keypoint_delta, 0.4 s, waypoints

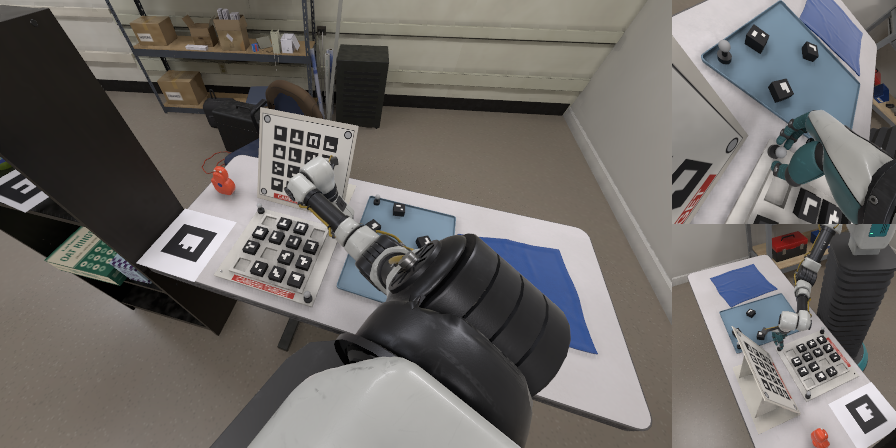R 1 682 543, -26 96 9, 91 28 -32, 25, tips 15 27 124, 24 67 125, 6 67 125, -10 40 66, -22 39 59. Base. Head -50 51. Camera 732, 0 78 62, 100 0 0

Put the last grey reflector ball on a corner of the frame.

R516505497476486500466493509t500500500i500500500m500500500r500500500l500500500 B500500500
